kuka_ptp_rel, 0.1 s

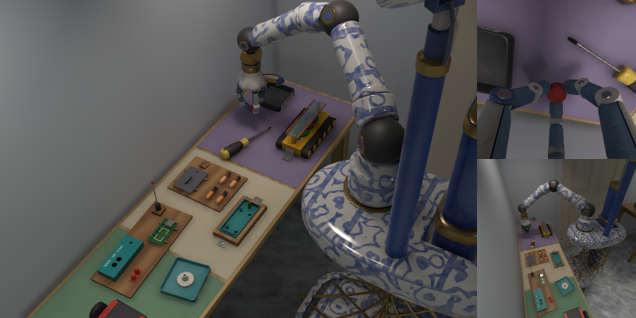R joints 47 60 41 80 -42 57 -72, 567 -215 827, -1 1 -100, 27 96 1, 20, tips 0 -18 146, 16 9 146, -16 9 146. Torso joints 529. Base. Camera -288 1042 2102, 42 -57 -70, -84 -55 -6

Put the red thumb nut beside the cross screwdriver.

PTP_REL {A1 -0.35, A2 0.81, A3 -0.71, A4 -0.07, A5 -0.10, A6 -1.04, A7 1.09}
GRIP(5.3)
